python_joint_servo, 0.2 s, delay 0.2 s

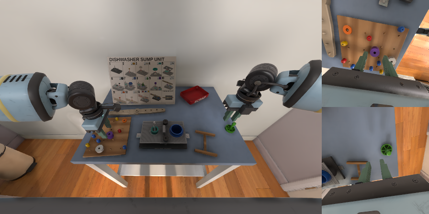R joints 127 58 -107 107 -85 82 -132, 479 -313 102, 0 1 -100, -1 -100 -1, 26. L joints 129 52 -116 117 93 -73 -27, 438 248 62, 0 0 -100, -100 -1 0, 43. Torso joints 436. Base. Head 0 46. Camera 178 0 488, 69 0 -72, 0 -100 0
right.servo_j([2.208, 1.011, -1.868, 1.865, -1.476, 1.438, -2.299])
right.gripper.move(0.026)
left.servo_j([2.248, 0.900, -2.030, 2.041, 1.615, -1.278, -0.470])
left.gripper.move(0.043)
torso.move(0.436)
base.move(0.000, 0.000, 0.000)
head.move(0.001, 0.803)

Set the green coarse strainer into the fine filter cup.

right.servo_j([2.175, 1.085, -1.869, 1.802, -1.505, 1.432, -2.429])
head.move(0.000, 0.802)
